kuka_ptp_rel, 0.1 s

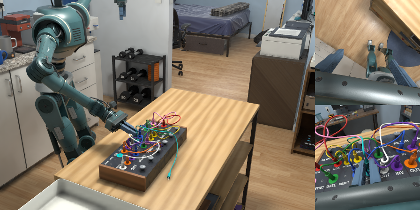R joints 27 77 -75 100 -33 -50 128, 467 -507 896, 86 -37 -37, -39 -92 0, 11. L joints -21 126 52 116 -49 96 -129, 331 252 1266, 0 0 -100, 0 -100 0, 110. Torso joints 481. Base. Camera 611 -1835 1621, -3 91 -41, 100 4 1

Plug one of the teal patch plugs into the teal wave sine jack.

R: PTP_REL {A1 -0.18, A2 -0.17, A3 0.01, A4 -0.55, A5 -0.55, A6 0.58, A7 0.70}
R: GRIP(0.0)
L: PTP_REL {A1 -0.06, A2 0.10, A3 0.01, A4 -0.06, A5 0.02, A6 -0.04, A7 0.00}
